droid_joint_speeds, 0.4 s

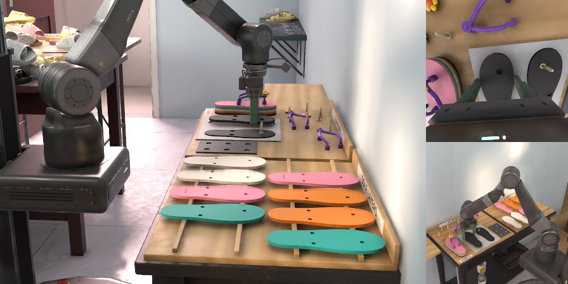R joints -41 44 83 1 53 41, 497 292 39, -1 0 -100, -1 -100 0, 75. Torso joints 333. Base. Camera 531 -1320 459, -9 95 -30, 100 9 -1

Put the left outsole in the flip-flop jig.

[0.00, 0.01, 0.01, 0.00, -0.02, 0.00, 0.37, 0.000, 0.000, 0.000, 0.000]
